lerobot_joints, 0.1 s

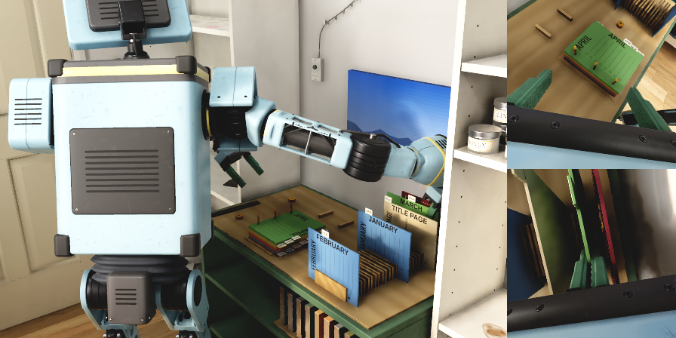R joints -43 62 58 57 -74 81 81, 143 -769 133, 32 26 -91, 63 -78 0, 3. L joints 83 -6 -86 74 -85 54 -44, 356 -246 177, -30 -65 -70, -91 41 1, 110. Torso joints 477. Base. Camera -1315 -407 817, 94 8 -34, 8 -100 -4
{"right_j1.pos": -42.8, "right_j2.pos": 62.4, "right_j3.pos": 57.6, "right_j4.pos": 57.2, "right_j5.pos": -74.2, "right_j6.pos": 81.5, "right_j7.pos": 81.4, "right_grip.pos": 3, "left_j1.pos": 82.5, "left_j2.pos": -6.1, "left_j3.pos": -85.6, "left_j4.pos": 74.4, "left_j5.pos": -84.7, "left_j6.pos": 54.1, "left_j7.pos": -44.4, "left_grip.pos": 100, "t1.pos": 477.1, "forward.pos": 0.0, "left.pos": 0.0, "turn_left.pos": 0.0}

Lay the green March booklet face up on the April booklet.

{"right_j1.pos": -46.6, "right_j2.pos": 61.9, "right_j3.pos": 64.2, "right_j4.pos": 61.1, "right_j5.pos": -74.5, "right_j6.pos": 84.1, "right_j7.pos": 84.7, "right_grip.pos": 0, "left_j1.pos": 82.5, "left_j2.pos": -6.1, "left_j3.pos": -85.6, "left_j4.pos": 74.4, "left_j5.pos": -84.7, "left_j6.pos": 54.1, "left_j7.pos": -44.4, "left_grip.pos": 100, "t1.pos": 477.2, "forward.pos": -0.1, "left.pos": 0.0, "turn_left.pos": 0.0}
